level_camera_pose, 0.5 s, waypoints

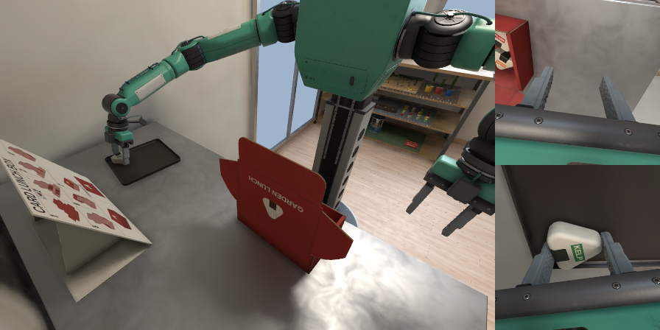R -495 550 744, -15 97 -21, 81 -1 -59, 58. L 375 384 314, -24 97 -5, 70 13 -70, 60. Base. Camera 570, 0 62 79, 100 0 0
R376638436485597479581499441058 L594596328476597495570513430060 B500500500

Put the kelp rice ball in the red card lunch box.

R376638436485597479581499441055
